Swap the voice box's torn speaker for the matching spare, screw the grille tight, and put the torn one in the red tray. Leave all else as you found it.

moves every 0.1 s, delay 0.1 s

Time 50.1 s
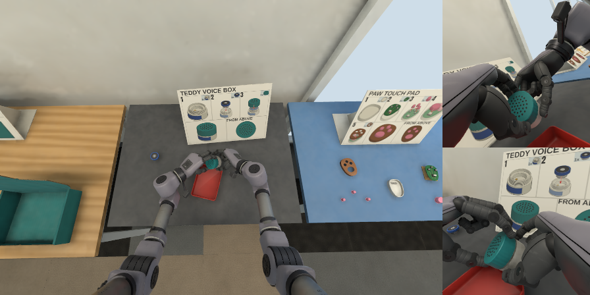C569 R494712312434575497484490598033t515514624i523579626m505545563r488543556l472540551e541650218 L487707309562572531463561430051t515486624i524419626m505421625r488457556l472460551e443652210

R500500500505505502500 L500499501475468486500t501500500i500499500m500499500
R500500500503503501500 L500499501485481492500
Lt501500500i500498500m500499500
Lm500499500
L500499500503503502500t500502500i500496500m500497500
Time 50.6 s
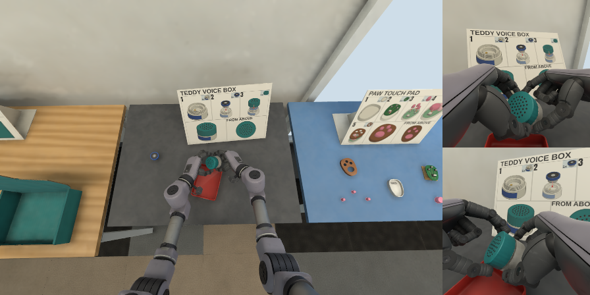C569 R494712312432573506492484598033t514513624i523579626m505545563r488543556l472540551e538650214 L487707309562572532510532406055t515489624i524418626m505420625r488457556l472460551e450651199

R500500500498498499500 L500499499511513506500t500506500i501494500m500493500r500501503l500501502
R499500501497496498500 L500500500521524511500t500507500r500501505l501502505
R499498504496494498500 L499500501529533515500i500498500r500501505l501502506
R499498503494493498500 L499499501533539517500t500501500r500501506l500501505
R500499502494493497500t508537490 L499499501534541518500t500499500r500501505l500500504
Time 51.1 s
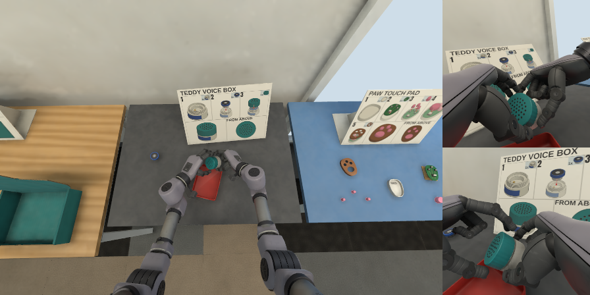C569 R494712312434575500487488598033t514513624i523578626m505545563r488543556l472540551e540650217 L487707309562572532476556420068t515495625i524412626m505413625r488458560l473462555e446652206

R500500502494493497500 L499500501535542518500r500501504
R500500502494493497500 L500500500535541518500l500500502
R500499502494493497500 L500500500534541518500r500501501
R500499502494493497500 L500500500533541518500
R499499502494493498500 L499500500534542519500
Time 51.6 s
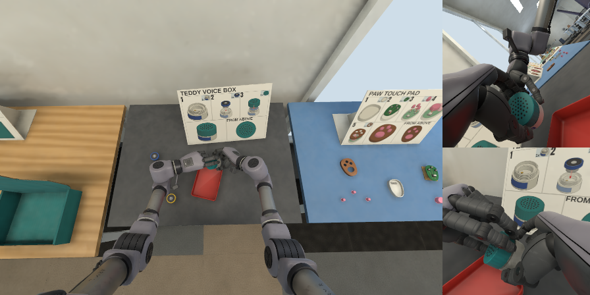C569 R494712313439578484474500597034t516513624i523578626m505545563r488543556l472540551e543648224 L487706309561572533423564504067t515495625i524412626m505413625r489460565l473462559e436649230

R499499503494493498500 L499500500534542519500
R499500502494493497500 L500501500535543520500
R500500502494493497500 L500501500534542519500
R500499501494493497500 L500500500533541519500
R499499502494493497500 L500500500534541519500
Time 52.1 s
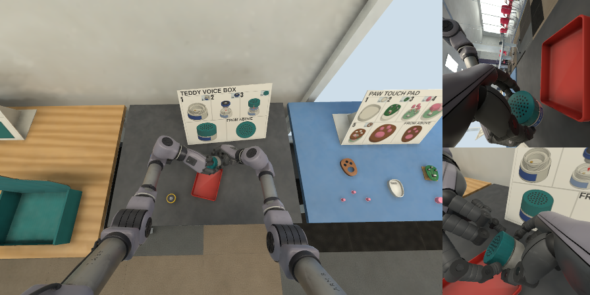C569 R494712313446578468462512592034t516513624i523578626m505545563r488543556l472540551e544645234 L487706309562571533447508584067t515495625i524412626m505413625r489460566l473462560e436644244

R499500502495493497500 L500501500534540519500t500499500m500502500
R499500502495494498500t505537490 L500501500531536518500t500495500i500504500m500505500
R499500501496495498500 L500500500525530515500t500492500i499508500m500509500
R499499500497497499500 L500500500515518510500t500490500i499510500m500505500
R500499500499499499500 L499500501506507504500t500496500i500504500m500501500
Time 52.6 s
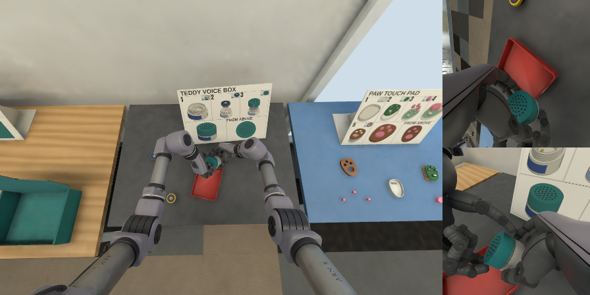C569 R494712313454576454453522585034t516513624i523578626m505545563r488543556l472540551e545639244 L487706309562571532515449585059t515491625i524416626m505417625r489460566l473462560e443647239

Lt500501500i500500499m500501500
Lt501491499i500505499m500507499r500500499l500500499
R500500500 L500500500t502479497i499511499m500512498r500500497l500500497
Lt502471494i499515498m500515496
L500500500498498500500r500500497
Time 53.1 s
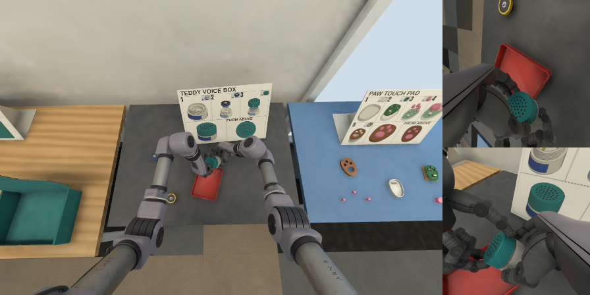C569 R494712313455576453452524585034t516513624i523579626m505545563r488543556l472540551e545639245 L487706309562572532522445581052t515486624i524419625m505419625r489460565l473462558e444647238

R500500500502502501500 L500500500489487495500t502472494i499516498m500517496r500500497l500500498
R501499499504504502500 L500500501479475489500m500516496l500500498
R500499499505505503500 L499500500472467485500t503474494i499515498r500500497l500500498
R501500498505506503500 L499500500467461482500t503475495i499513498m500514497r500499497l500500498
R501500498506507503500 L500500500465459481500t503477496m500513497l500499498
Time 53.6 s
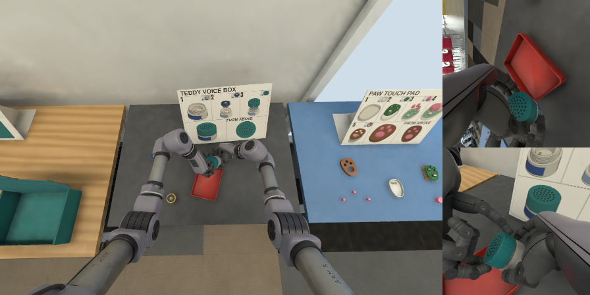C569 R494712313451577459456519588034t515513624i523578626m505545563r488543556l472540551e545642240 L487706309561572532489468594050t514486624i523420625m505420625r489460560l473462555e440645243

R501500498506507504500 L500499500465459481500t502479497i499512499r500499498l500499498
R501500498506507504500 L500500500466460482500t502480497i499511499m500512498r500499498l500499498
R501500498506507503500 L500500500466460482500i499510499m500511498
R500500498506507503500 L500500500466458481500t502481497r500499499l500499499
R500500498506506503500t504537490 L500500499467459482500r500499499l500499499
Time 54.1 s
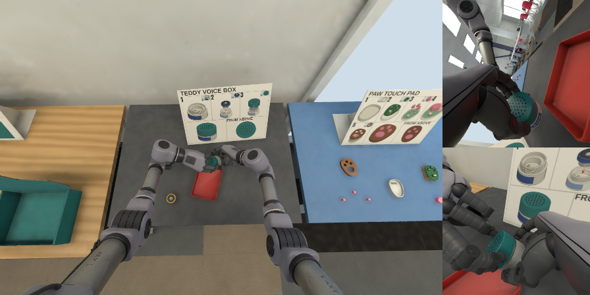C569 R494712313442578475467506594034t516513624i523579626m505545563r488543556l472540551e544646230 L487706309562573531427538556051t515486624i523420625m505420625r488458556l473461552e435645242

R500500498506506503500 L500500500467459482500
R500500498506507503500 L501500500467459482500
R500501498506507503500 L501500500466458482500
R501501498506507503500 L501500499466459482500t501480497l500499500
R501500499506507504500 L501499500466459482500
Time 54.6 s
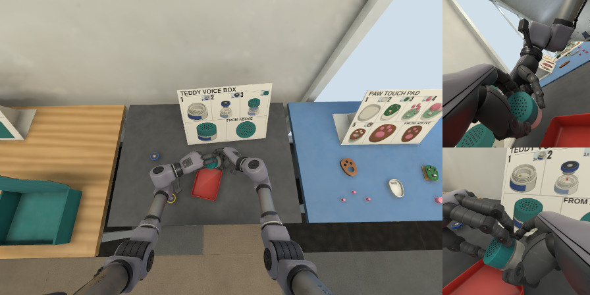C569 R494712313436576490479495598033t514514624i523579626m505545563r488543556l472540551e542649222 L487707309562572531438569462051t515487624i523420625m505421625r488457555l472460551e438652220

R500500498506506503500 L501500500467459483500t500484498i499508499m500508498
R500500498505506503500 L500500499470463485500t500495500i500503500m500503500l500501500
R500500499505505502500 L500499500475469487500t501500500i500499500m500499500
R499499500503503501500 L500499500486481493500t501500500
Lt501500500i500499500m500499500
